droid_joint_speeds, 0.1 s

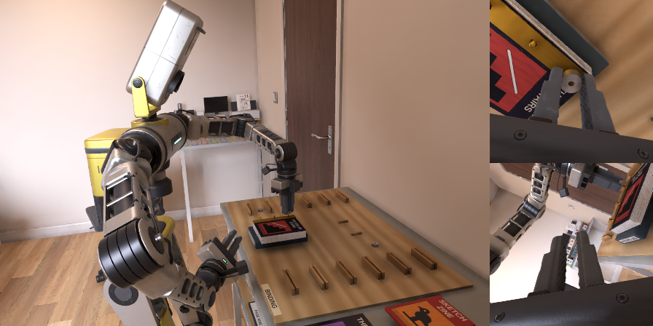R joints 60 68 -127 118 -137 -56 -129, 270 -113 148, 32 93 19, 57 -3 -82, 13. L joints 80 45 -95 104 -100 80 15, 429 183 97, 0 0 -100, 71 70 0, 20. Torso joints 465. Base. Camera 372 -983 604, -7 96 -27, 100 6 -5

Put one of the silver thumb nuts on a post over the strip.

[0.00, 0.00, 0.00, 0.00, 0.00, 0.00, 0.00, 0.88, -0.04, -0.01, -0.02, -0.03, -0.04, -0.04, -0.01, 1.00, 0.000, 0.000, 0.000, 0.00]
